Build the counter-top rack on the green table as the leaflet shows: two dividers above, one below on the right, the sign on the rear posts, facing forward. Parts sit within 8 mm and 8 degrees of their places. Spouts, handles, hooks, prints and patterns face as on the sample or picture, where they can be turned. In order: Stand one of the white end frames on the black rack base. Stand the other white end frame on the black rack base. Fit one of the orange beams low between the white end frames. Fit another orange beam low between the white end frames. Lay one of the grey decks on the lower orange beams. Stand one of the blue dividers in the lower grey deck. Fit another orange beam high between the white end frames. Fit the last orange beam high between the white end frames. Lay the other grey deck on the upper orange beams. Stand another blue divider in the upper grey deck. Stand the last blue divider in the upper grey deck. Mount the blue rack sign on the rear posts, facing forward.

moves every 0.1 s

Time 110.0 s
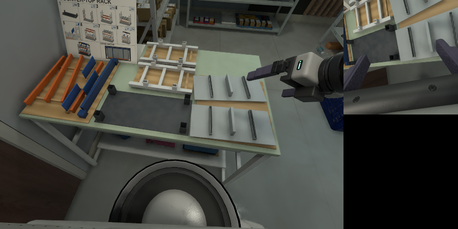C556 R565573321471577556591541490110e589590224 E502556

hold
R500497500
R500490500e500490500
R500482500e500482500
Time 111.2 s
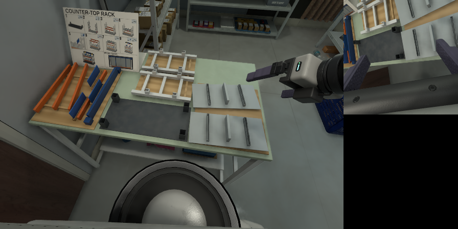C556 R565574321471577556591541490110e588591224 E502556

hold
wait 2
B501504499
B502509497
B503515495
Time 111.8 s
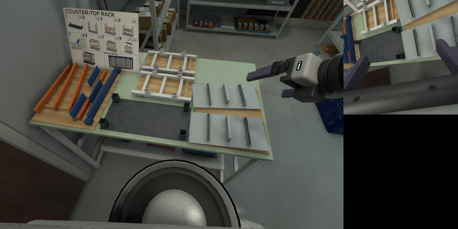C556 R565574321471577556590541490110e588590224 E502556

B503520493
B504525492
B505529490
B507533489
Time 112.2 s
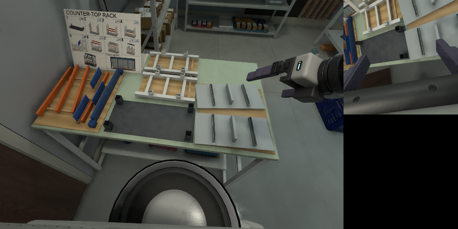C556 R565574321471577556590541490110e588590224 E502556

B508537487
B508540486
B508542485
B508544485
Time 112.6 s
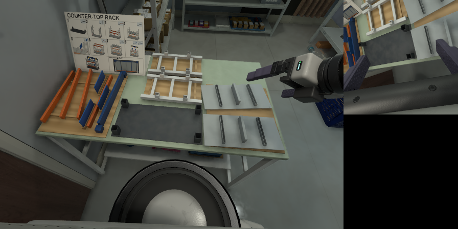C556 R565574321471577556590541490110e587590224 E502556

B509545485
B509546484
B509546484
B509545484
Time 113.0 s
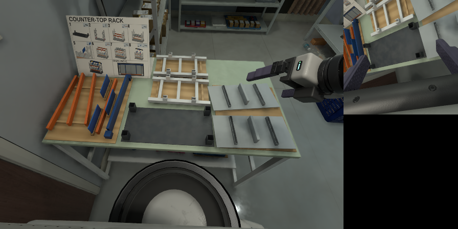C556 R565574321471577556590541490110e589590224 E502556

B509543485
B508541486
B508539487
B507536488
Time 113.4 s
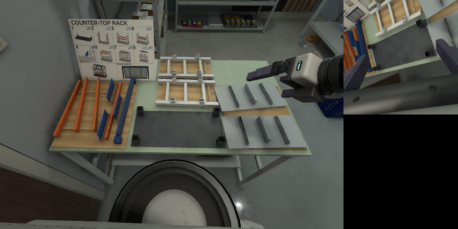C556 R565574321471577556591541490110e589590224 E502556

B506532489
B505527490
B504523492
B503518494
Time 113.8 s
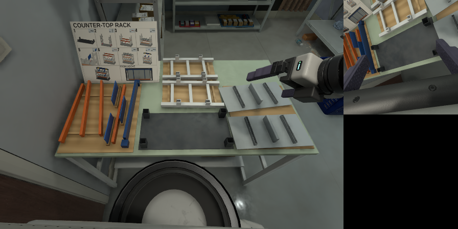C556 R565574321471577556591541490110e589590224 E502556

B502513496
B502507498
hold
hold
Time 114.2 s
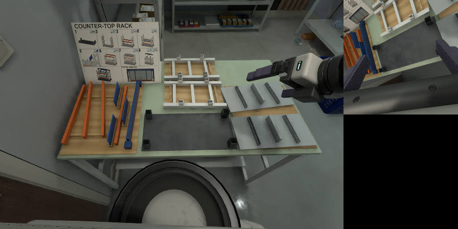C556 R565574321471577556591541490110e589590224 E502556

hold
hold
hold
hold
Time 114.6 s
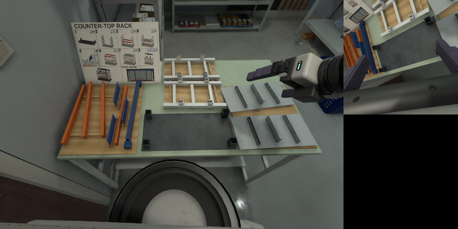C556 R565574321471577556591541490110e589590224 E502556

R502500507502500502460
R504500516504500505460
R507499531508500509460
R510498543511500511500
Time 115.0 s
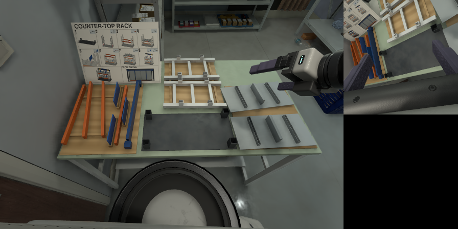C556 R567573330465570562587550493091e589594227 E502556

R512497551514501513460
R512496552515502513460
R513495552515503514472
R513495551515503514500
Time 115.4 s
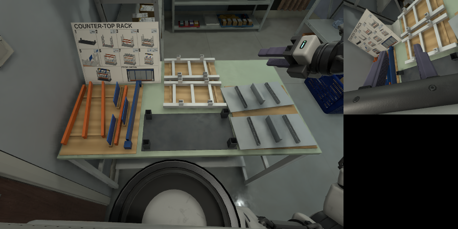C556 R572572351455549575576565503042e588603240 E502556

R514495550515503514500
R514495548515504513500
R513494547515504513500
R513494546516504514500
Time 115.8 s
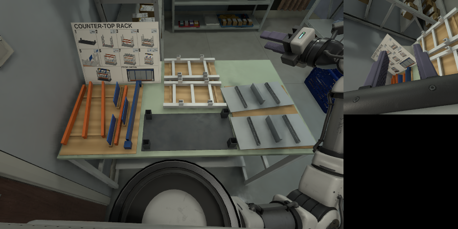C556 R578570370452524584563576514042e585611252 E502556

R513495545515505514500
R514495544515506514500
R514493543515506514500
R514493542515505515500
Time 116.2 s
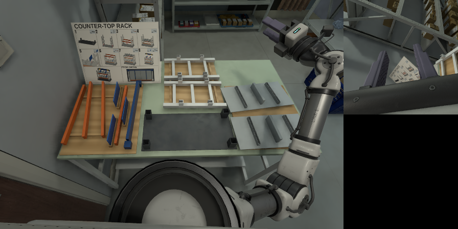C556 R583569386455500589551583525042e579618265 E502556

R514494541514506515500
R514495540514506514500
R515494539514507514500
R515494539514507514500
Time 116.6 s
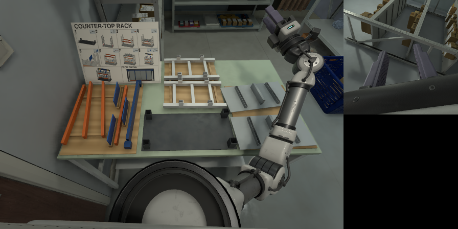C556 R589566404466472590535585539042e572622278 E502556

R515495538513507515500
R514495537513507515500
R515495535513507515500
R514495534513507514500
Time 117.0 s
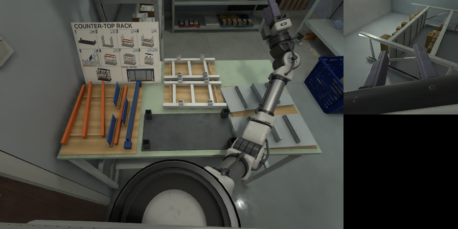C556 R595565419481451585522583552042e563622294 E502556

R513496530511507513500
R511496525509506511500
R509497517507505508500
R505497511505503505500
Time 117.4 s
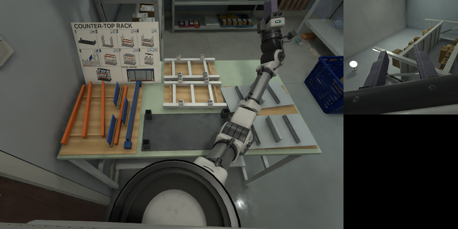C556 R599564428495440580515579560042e554618307 E502556

R503499505502502503500
R501499502
hold
hold
hold
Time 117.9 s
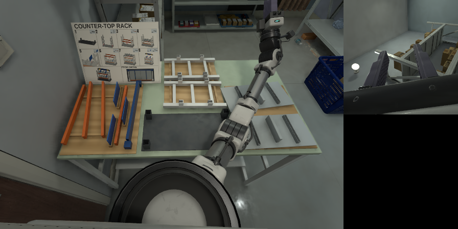C556 R599564429496439579515578560042e553617308 E502556

R500500500502500502500
R499500501503501505500
R498501502505503510500
R498502501507505513500
